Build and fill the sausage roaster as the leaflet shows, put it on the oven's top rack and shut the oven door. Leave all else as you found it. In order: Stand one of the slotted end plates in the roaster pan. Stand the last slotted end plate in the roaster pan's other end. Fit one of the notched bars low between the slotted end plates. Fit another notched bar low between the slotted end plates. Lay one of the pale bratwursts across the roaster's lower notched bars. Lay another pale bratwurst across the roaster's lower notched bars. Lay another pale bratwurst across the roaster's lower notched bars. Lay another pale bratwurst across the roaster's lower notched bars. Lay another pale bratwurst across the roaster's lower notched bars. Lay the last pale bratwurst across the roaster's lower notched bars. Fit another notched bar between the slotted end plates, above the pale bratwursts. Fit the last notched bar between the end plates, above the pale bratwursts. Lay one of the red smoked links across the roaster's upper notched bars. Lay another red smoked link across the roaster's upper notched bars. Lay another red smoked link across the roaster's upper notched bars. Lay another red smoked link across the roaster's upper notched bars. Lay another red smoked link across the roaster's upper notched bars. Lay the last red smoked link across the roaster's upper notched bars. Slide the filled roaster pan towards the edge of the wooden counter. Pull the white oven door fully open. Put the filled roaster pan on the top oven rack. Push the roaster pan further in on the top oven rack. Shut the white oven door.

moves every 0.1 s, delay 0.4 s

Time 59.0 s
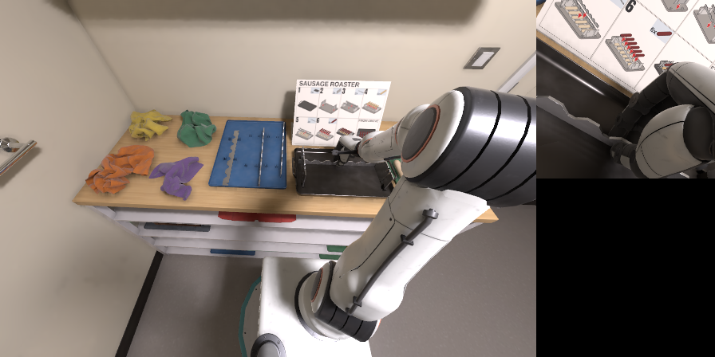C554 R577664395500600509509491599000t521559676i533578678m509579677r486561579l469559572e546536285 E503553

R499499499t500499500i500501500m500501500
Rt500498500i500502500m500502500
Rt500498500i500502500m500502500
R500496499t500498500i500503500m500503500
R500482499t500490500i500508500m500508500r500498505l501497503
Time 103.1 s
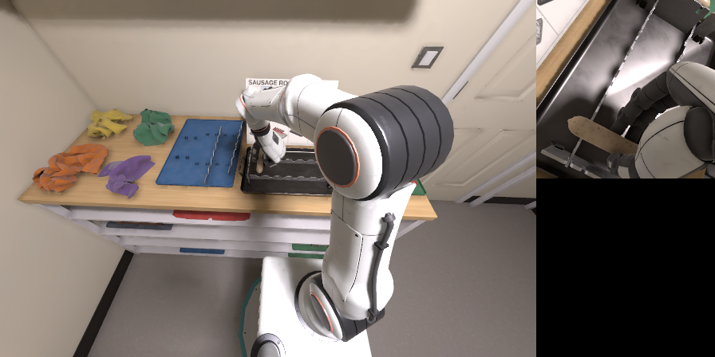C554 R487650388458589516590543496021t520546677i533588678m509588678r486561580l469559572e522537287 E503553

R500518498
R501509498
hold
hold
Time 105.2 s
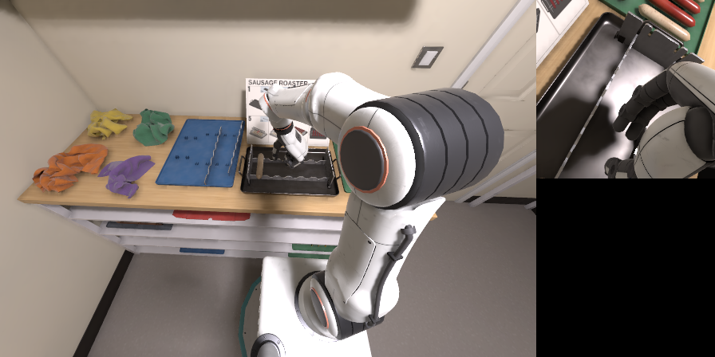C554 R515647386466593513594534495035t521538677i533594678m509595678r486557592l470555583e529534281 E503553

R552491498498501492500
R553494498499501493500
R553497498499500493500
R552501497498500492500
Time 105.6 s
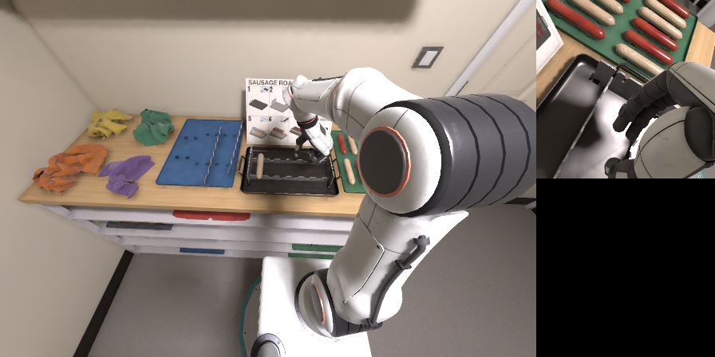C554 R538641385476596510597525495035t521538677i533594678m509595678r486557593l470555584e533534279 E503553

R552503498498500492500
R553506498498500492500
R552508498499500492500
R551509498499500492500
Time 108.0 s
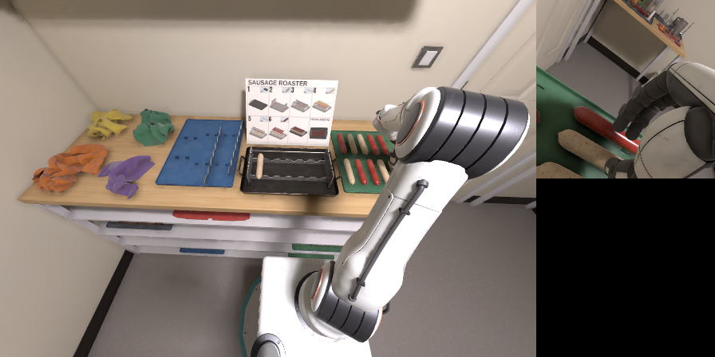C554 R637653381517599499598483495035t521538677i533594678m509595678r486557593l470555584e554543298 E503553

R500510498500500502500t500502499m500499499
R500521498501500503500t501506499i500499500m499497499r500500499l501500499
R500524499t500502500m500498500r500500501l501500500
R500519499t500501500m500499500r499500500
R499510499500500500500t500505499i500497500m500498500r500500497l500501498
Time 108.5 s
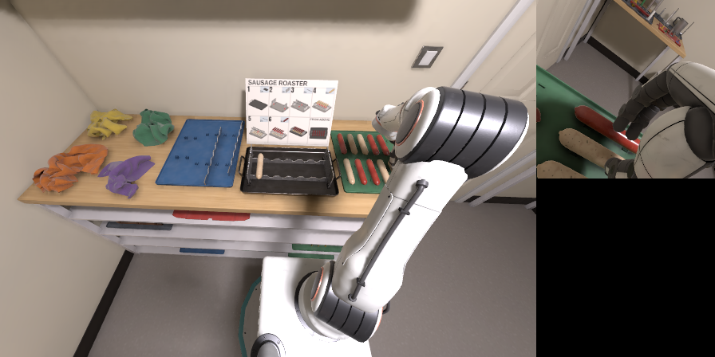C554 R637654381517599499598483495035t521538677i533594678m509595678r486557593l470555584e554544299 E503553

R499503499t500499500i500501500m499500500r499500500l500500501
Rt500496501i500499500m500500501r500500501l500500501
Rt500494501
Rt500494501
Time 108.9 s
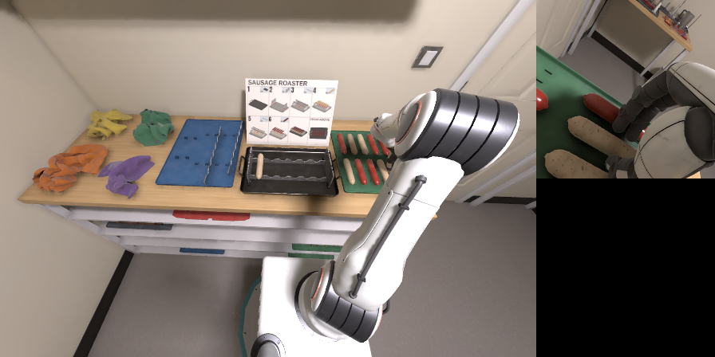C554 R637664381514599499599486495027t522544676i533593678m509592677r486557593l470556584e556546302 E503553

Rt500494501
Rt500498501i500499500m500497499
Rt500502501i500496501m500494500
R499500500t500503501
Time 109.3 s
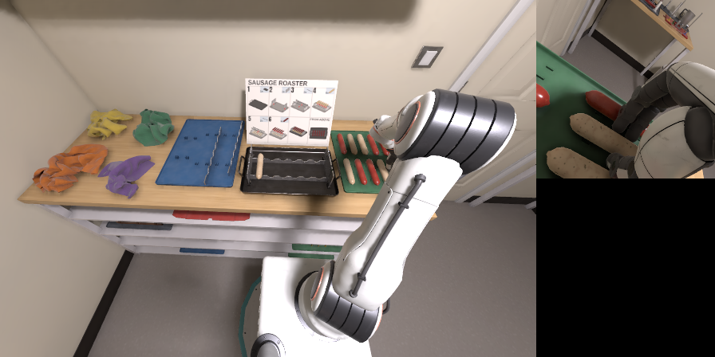C554 R637664381514599499599486495027t521544676i533592678m509592678r486557594l470555585e556546302 E503553

Rt500504500i500495500m500501500
R499499501t500502499i500498499m500498499
Rt501507498i500496498m500495498r500500498l500500498
R500500501t501511497i499494498m499492497r500500496l501500496
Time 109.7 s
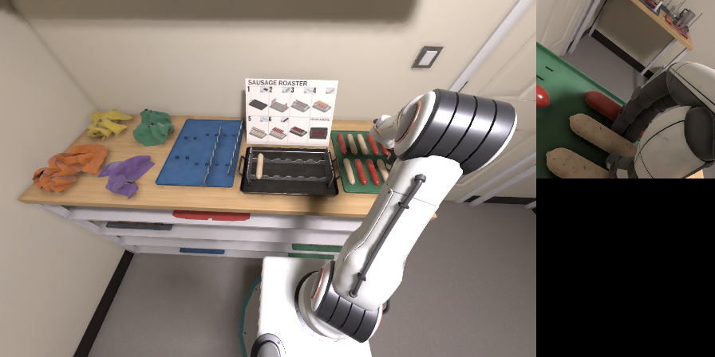C554 R637664381514599499599486495024t521544677i533590679m509589679r486557594l470555585e556546302 E503553

Rt501512496i499494498r500500496l501501496
R499497500t501512497r500500496l501501496
R498486499i499494498m500493498r500500496l501501496
R496473497r500501496
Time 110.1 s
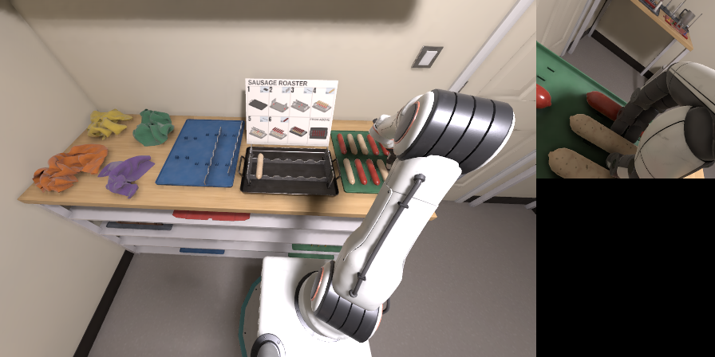C554 R637664382514599499599486495022t521545677i534588678m509589678r486557592l469556583e556546303 E503553

R481471497500500497500m500494498r500501496l500501497
R462477498500500494500r500501496l500501497
R451483501499500492500
R448486502499500492500r500501497l500501497
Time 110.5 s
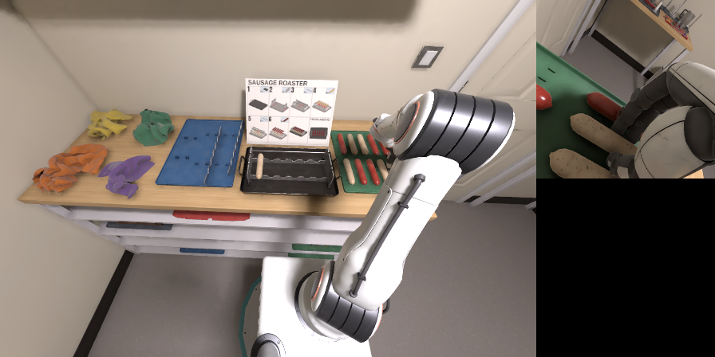C554 R636658382514599499599486495021t521546676i533587678m509587678r486557586l470557577e555544300 E503553

R448489502499500492500
R448489501499500492500r499502498l500501498
R447489501499500492500
R447488502499500493500
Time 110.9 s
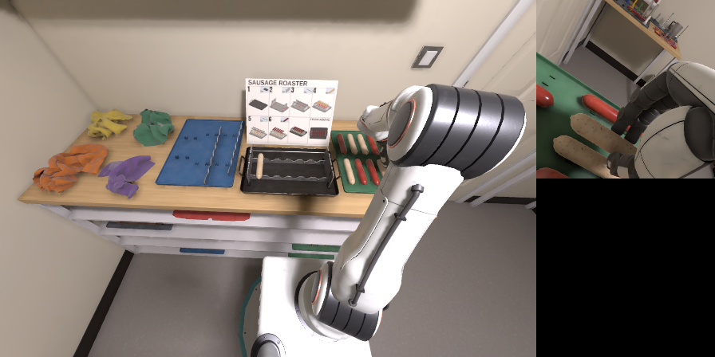C554 R618649382525597499597475495021t521546677i533587678m509587678r486558582l470558574e545540295 E503553

R448489502499500493500r500502499
R448489502499500493500
R448490502499500492500
R448492502499500492500
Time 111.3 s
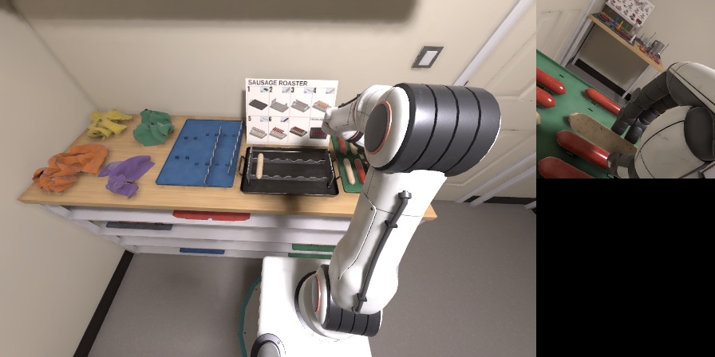C554 R595644383538593499592462495021t521546677i533587678m509587678r486560580l469559572e536539295 E503553

R448495502498500493500
R447498502499500493500
R449506501499501492500
R454514501499501493500
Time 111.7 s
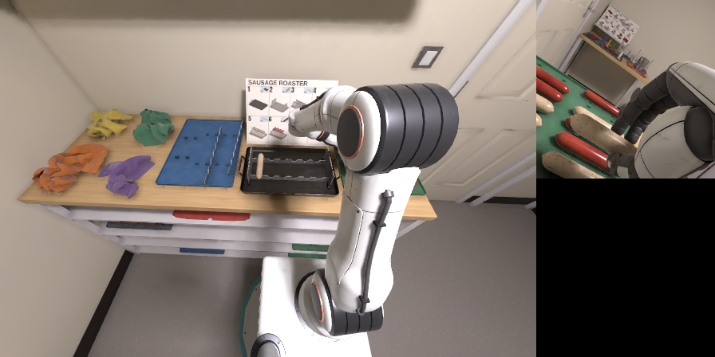C554 R576640384548588499587452496021t521546677i533587678m509587678r486561580l469559572e527541298 E503553

R472523501499500495500
R490528500
R500520500500500500500
hold
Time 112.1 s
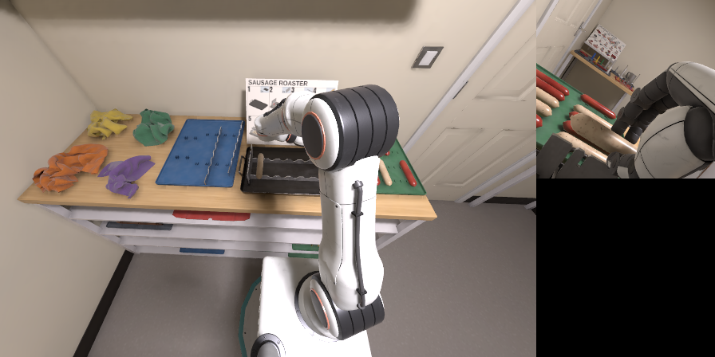C554 R553640385559581497581441496021t521546677i533587678m509587678r486561580l469559572e516547306 E503553

hold
hold
hold
hold
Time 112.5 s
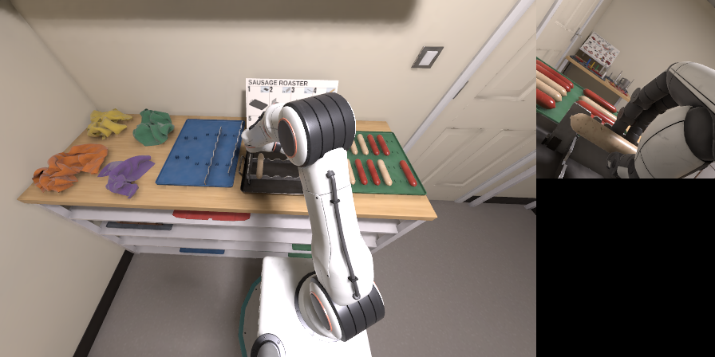C554 R548649385562578497578438496021t521546677i533587678m509587678r486561580l469559572e513552311 E503553

hold
R502499499
hold
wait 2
R501512498
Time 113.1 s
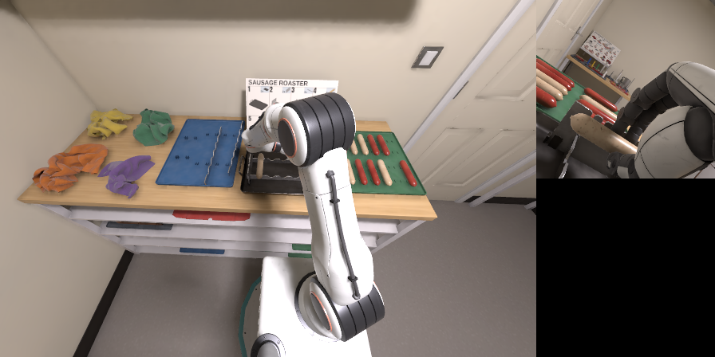C554 R548649385561579497579439496021t521546677i533587678m509587678r486561580l469559572e513552311 E503553

R500524497500499500500
R500526498
R500519498
R501509499500500500500
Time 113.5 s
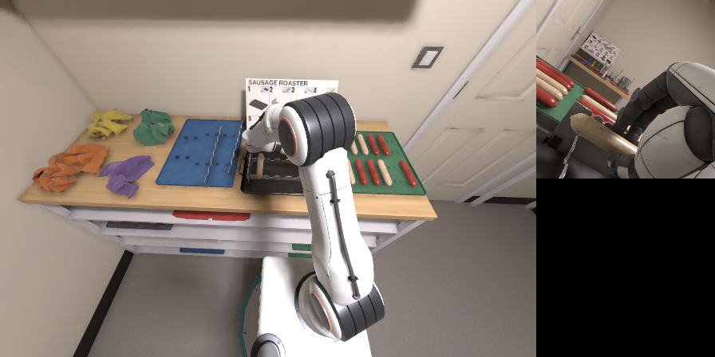C554 R549651385561579497579439496021t521546677i533587678m509587678r486561580l469559572e513552312 E503553

hold
hold
hold
Rt500506498i500498499m500497499
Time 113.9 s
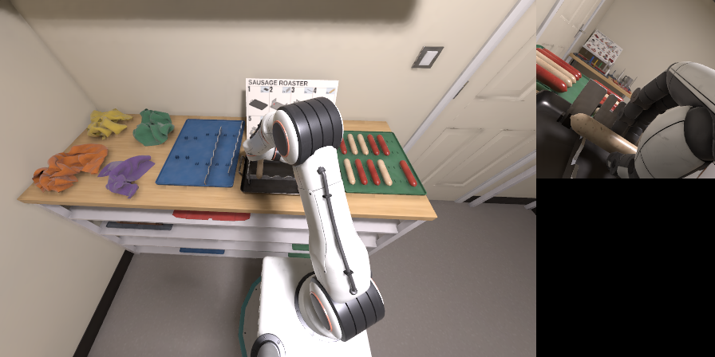C554 R549660385562578497578438497021t521546677i533587678m509587678r486561580l469559572e511556316 E503553

Rt499500500i500499500m500499500
R501498499t500499500i500501500m500501500
R501497499t500499500i500502500m500502500
Rt500499500i500503500m500503500
R499496498t500498500i500503500m500503500
R494486499t500495500i500504500m500505500r500497504l501498505
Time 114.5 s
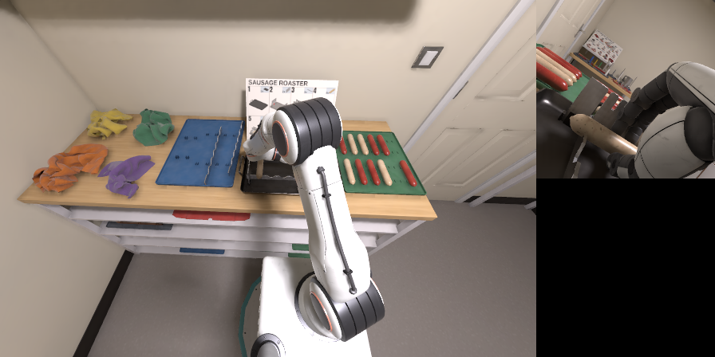C554 R549660385562579497578438497023t521544677i534588678m509588678r486561580l469559572e511556316 E503553

R490475499r500498504l500498505
R493463499500500502500r500497509l501498508
R503457499500500504500t501500500r500499506l501499506
R522464499500500507500l500500504
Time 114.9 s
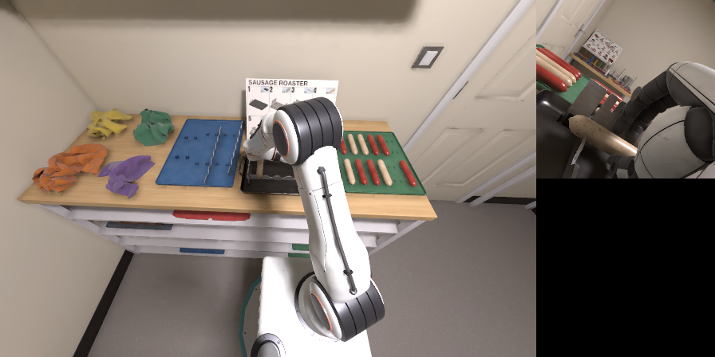C554 R548658385562579497578438497029t521541677i534591678m509591678r486561580l469559572e511555314 E503553

R538477498501500509500r500500503l500500502
R547490497501501511500r500500503l500500502
R550497497501500511500r500500503
R551502497501500511500r500500502l501500502
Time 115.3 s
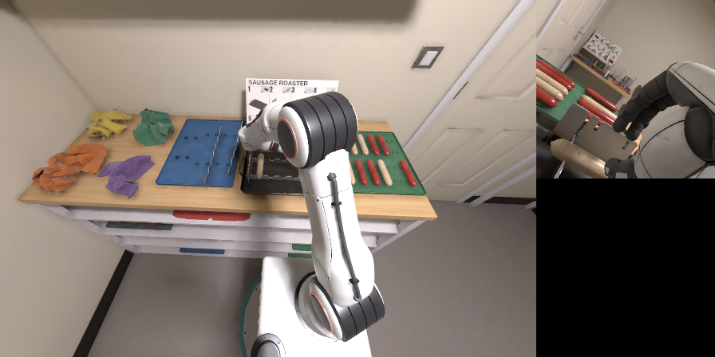C554 R547642385558581497581442497035t521538677i534594678m509595678r486558589l470556581e516546304 E503553

R551505497501500511500r500499502l501499501
R550508497501500511500l501499501
R550510497501500511500
R550511497501500510500
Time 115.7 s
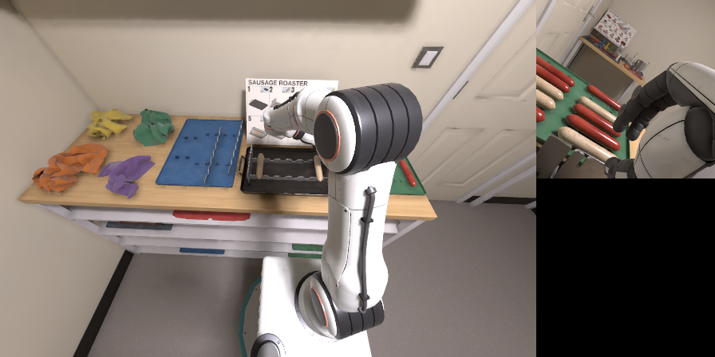C554 R570640384541591498591459497034t522538677i534594678m509595678r486558593l469556584e528540295 E503553

R551512497502500510500
R551512498502500511500
R550512498501500511500
R550513497501500511500
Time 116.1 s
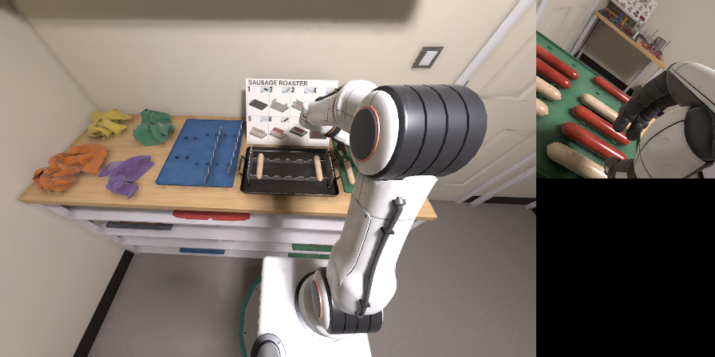C554 R588644383527596498596473496034t522538677i534594678m509595678r486557594l470555585e537538292 E503553

R548512498502500510500
R542510498502500508500
R533508498501501506500
R517504498501501503500
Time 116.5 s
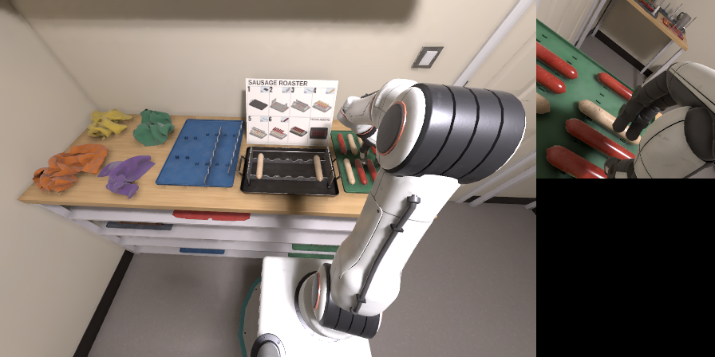C554 R609650383509600499600491496034t522538677i534594678m509595678r486557594l470555585e545539293 E503553

R505501499501500500500
hold
hold
hold
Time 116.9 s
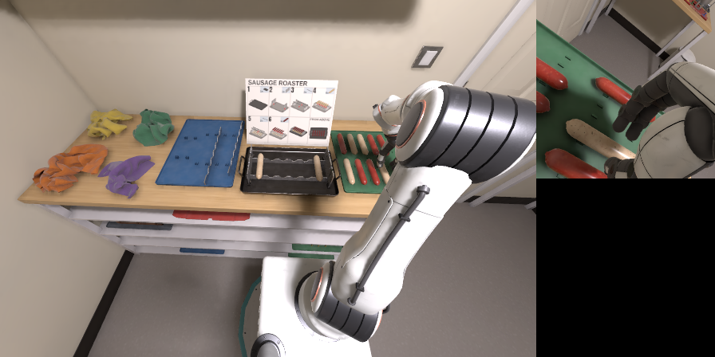C554 R625654382496600500600504496034t522539677i534594678m509595678r486557594l470555585e553542296 E503553

hold
R499499500
R498499500
hold
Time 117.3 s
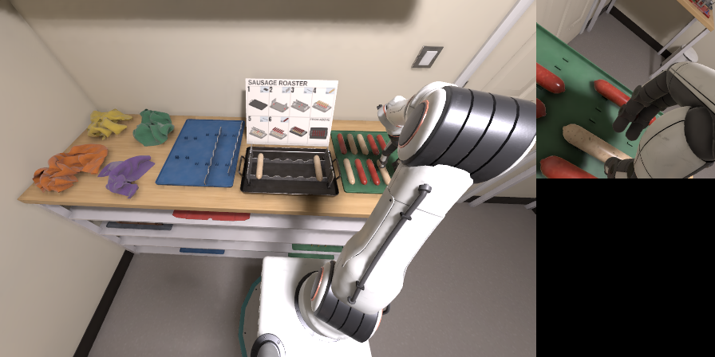C554 R625654382497600500600503496034t522539677i534594678m509595678r486557594l470555585e553542296 E503553

hold
hold
R500510497t500502499i500501500m500499499
R501521496t500507499i500499500m500497499r500500498l500500499
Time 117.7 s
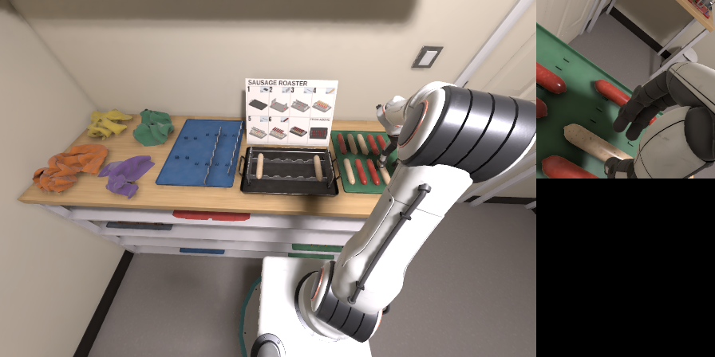C554 R625654382497600500600503496034t522539677i534594678m509595678r486557594l470555585e552542296 E503553

R501524497t500501500i500501500m500499500r499500500l500501500
R500519498t500504499i500498500m500498500r500500499l500500499
R499510499t500508498i499496499m500496499r500500496l501500496
R499502499500500500500t500499500i500501500m500501500r500500501l501500500
Rt500496502i500500501m500501501l500500502
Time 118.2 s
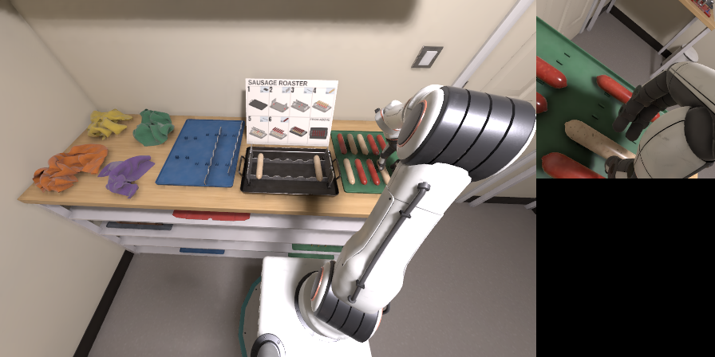C554 R625660382497600500600503496029t522543676i534594678m509593677r486557593l470555584e554543298 E503553

Rt499494502r500500503
Rt500500501m500498500
R500499500t500507500i500494500m500495500
Ri500494500m500495500
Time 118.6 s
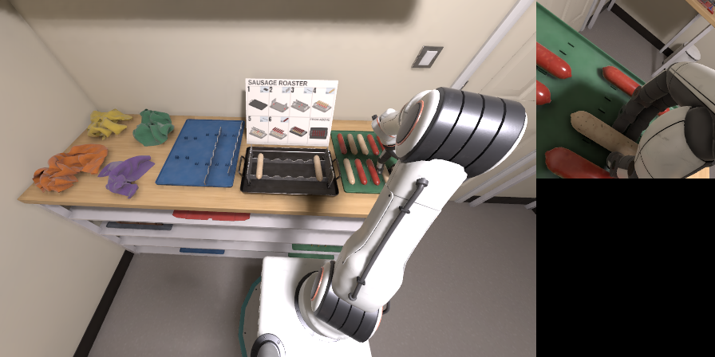C554 R625664381496600500600504496027t522544676i533593677m509592677r486557592l470555583e554544299 E503553

R500499500t500503500i500494500m500495500
R499499501t500505498i500498499m500498499
Rt501511497i500496498m500497498r500501497l501501497
Rt501516496i499495498m500496498r500500496l501501496
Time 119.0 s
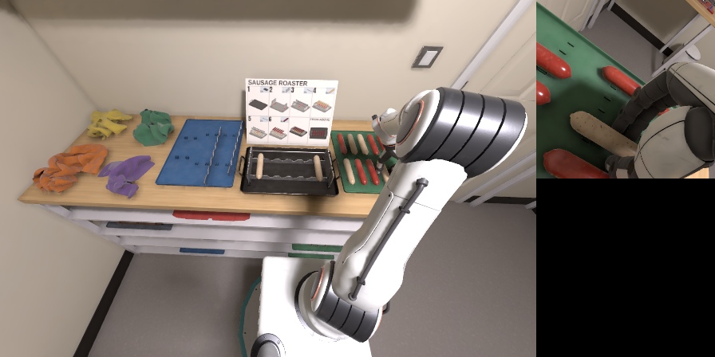C554 R625664382497600500600503496024t521544677i533589679m509590678r486557594l470555585e554544299 E503553

R500499500t501515496i499494498m500494498r500500496
R500497500i499493498r500500496l501501496
R499485498r500500496
R496472497m499493497r500501496l501501497
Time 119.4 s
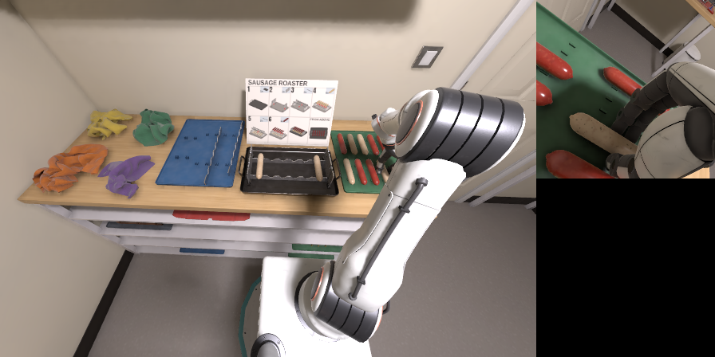C554 R625664382496600500600504496022t521545677i534588678m509589678r486557592l470556583e554544300 E503553

R481471497r500501496l500501497
R464478499
R453483501r499501496l500501497
R451485501
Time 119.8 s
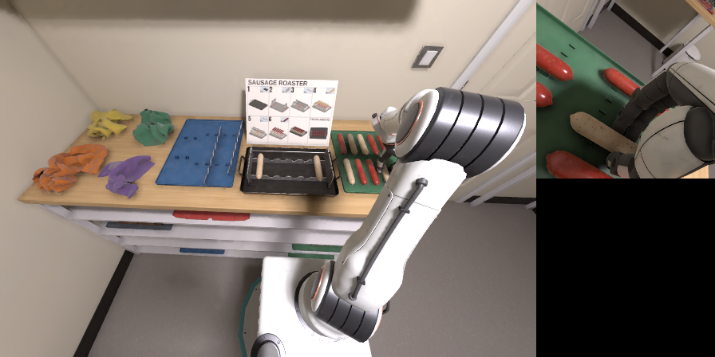C554 R625660382497600500600503496021t521546677i534588678m509589678r486557587l470557578e553542297 E503553

R451487501m500494498r499501497l500501497
R451487501
R451487502r500502498
R450487501
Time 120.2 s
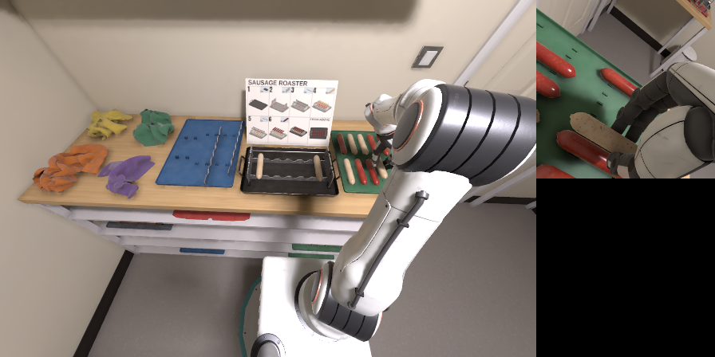C554 R609651382497600501600503496021t521546677i534588678m509588678r486558582l470559575e545538291 E503553

R450488501
R451489501
R450492502
R449494502
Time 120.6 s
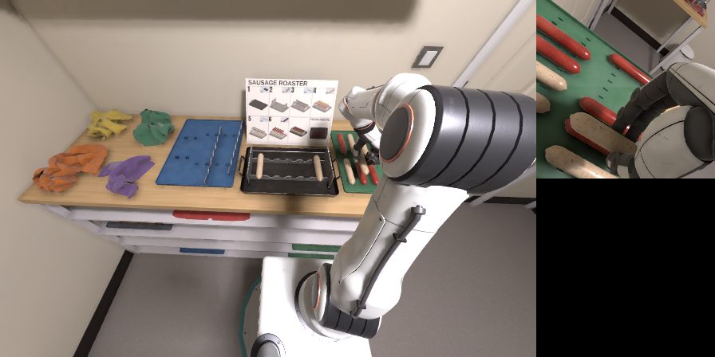C554 R587645383498600501600502496021t521546677i534588678m509588678r486560580l469560572e538536286 E503553

R449497502
R450500501
R449503502
R450505502
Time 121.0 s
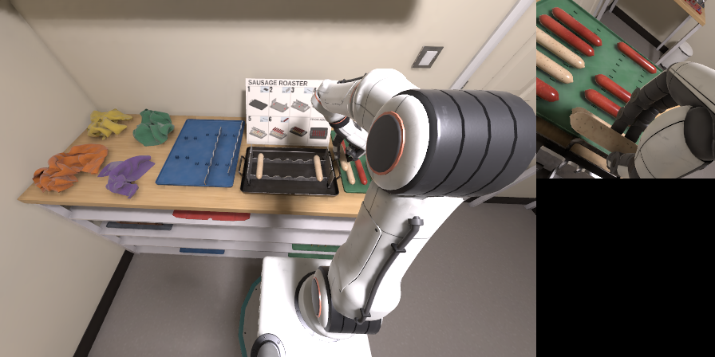C554 R565641384498600501600502496021t521546677i534588678m509588678r486560579l469559572e533535285 E503553

R451507501
R450508501
R450509502
R450509502
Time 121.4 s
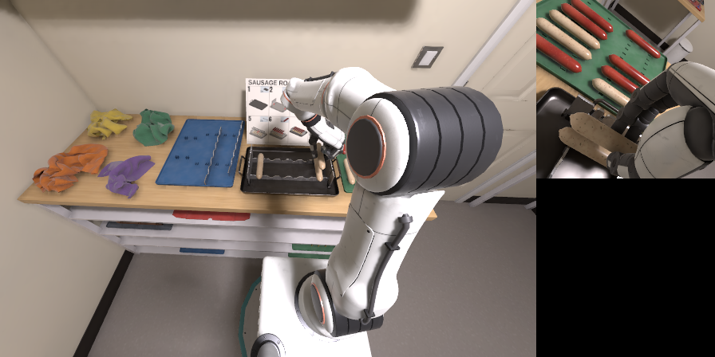C554 R543641385498600501600502496021t521546677i534588678m509588678r486560579l469559572e528537288 E503553

R451509501
R452509501
R460507501500500501500
R468506501
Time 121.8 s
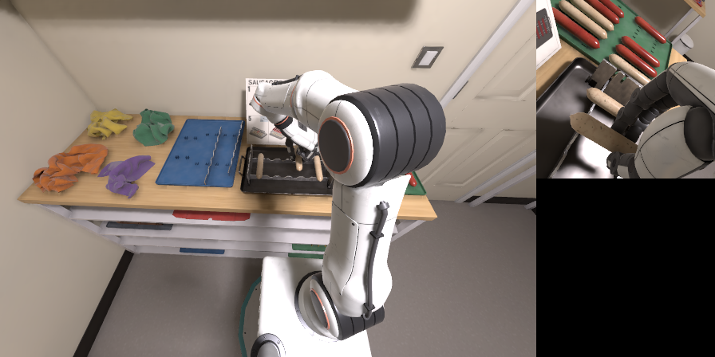C554 R521645386498600500600502496021t521546677i534588678m509588678r486560579l469559572e521540294 E503553

R483503500
Rt502513496r499501500
hold
hold
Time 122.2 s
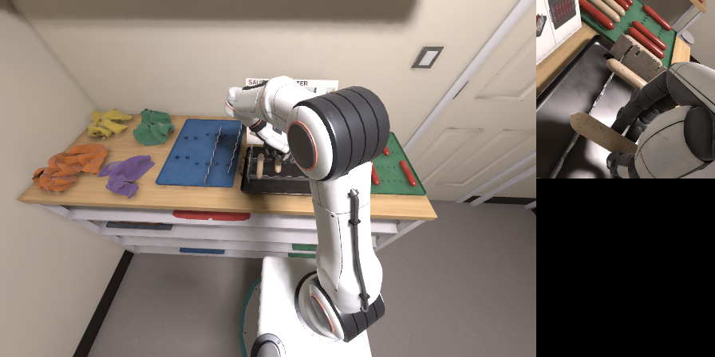C554 R501649387498600500600502495021t521546677i534588678m509588678r486560579l469559572e513544299 E503553

hold
hold
hold
R502498499
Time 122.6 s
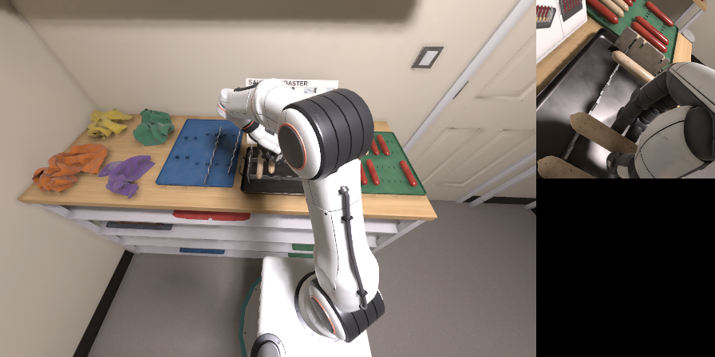C554 R498650387497600500600503496021t522546677i534588678m509588678r485561580l469559572e513544299 E503553

hold
R502499499
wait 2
R501511499
R500523500
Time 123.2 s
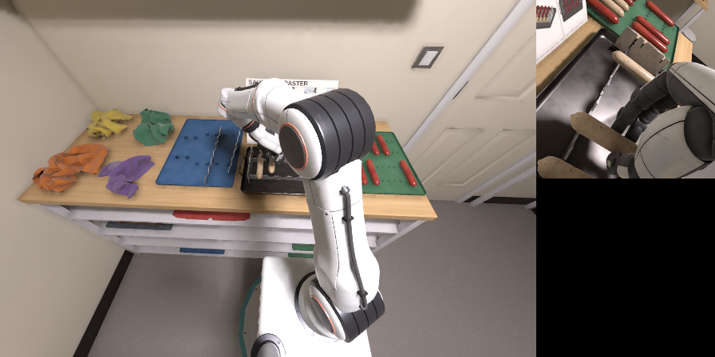C554 R499649387497600500600503496021t522546677i534588678m509588678r485561580l469559572e513544299 E503553

R500524499
R500518499
R501508499501499501500
hold
hold
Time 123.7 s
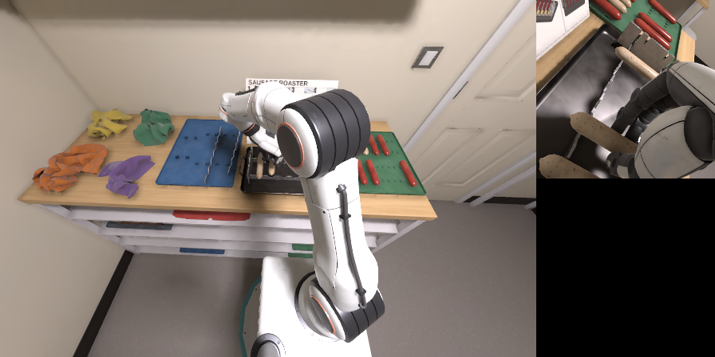C554 R498656388497600500600503496021t522546677i534588678m509588678r485561580l469559572e511546302 E503553

R501499499
Rt501510497i499494498m500495498
Rt500503499i500498499m500498499
R501498499t500499500i500501500m500501500
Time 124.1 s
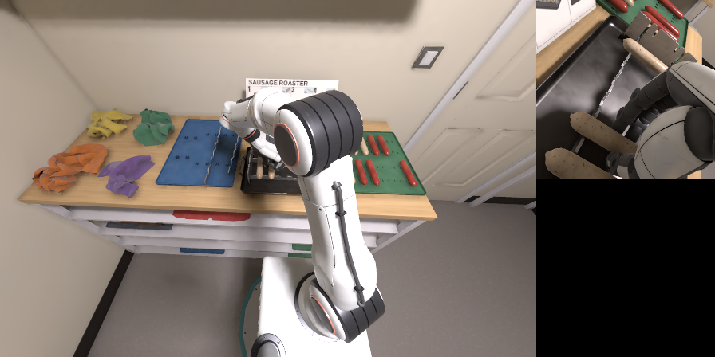C554 R498660388496600501600504496021t522546677i534588678m509588678r485561580l469559572e511546302 E503553

Ri500502500m500502500
R501497499t500499500i500502500m500502500
Rt500498500i500502500m500502500
R502495499t500494500i500505500m500505500r500499502l500499502
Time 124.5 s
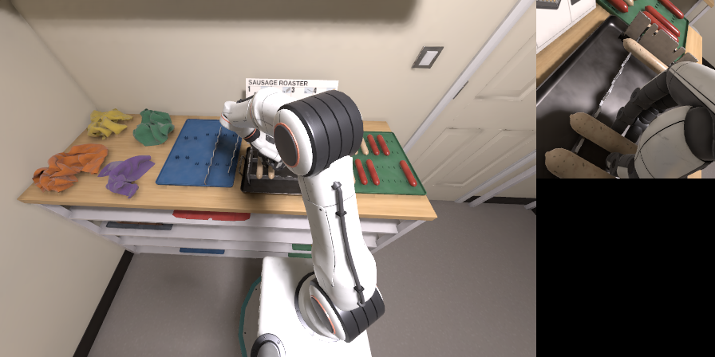C554 R498660388496600501600504496023t522544677i534588678m509589678r485561580l469559572e511547302 E503553

R507486500t500495500m500504500r500498506
R514476503500500499500i500502500r500498505l501497507
R529477508501500498500r500498509l501499504
R541485512501500498500l501498507
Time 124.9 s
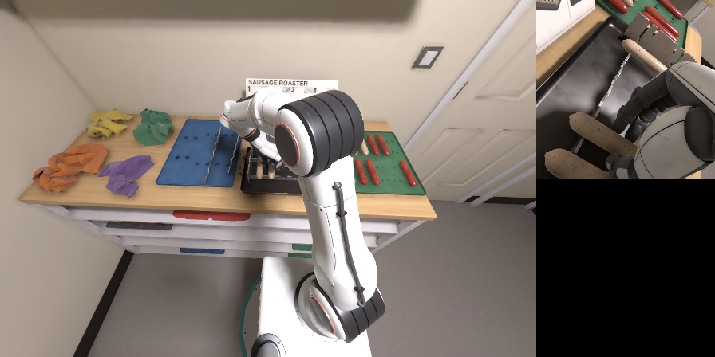C554 R498659388496600501600504496030t521541677i534592678m509593678r485560580l469559573e511546302 E503553

R548488514501500498500r500499506l501499506
R549488514502501497500l501498504
R547488514502501497500r500500502l501500502
R548487514502500496500
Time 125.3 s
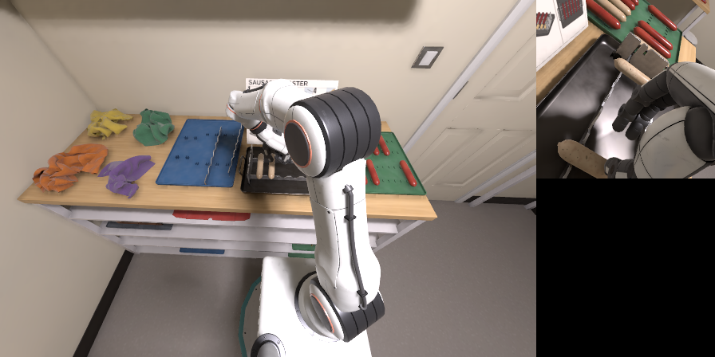C554 R510650391498600502600502497035t521538677i534594678m510595678r486557590l469557580e516543300 E503553

R548488514502500496500
R548489514502500497500
R548492514503500497500
R548494514503500496500
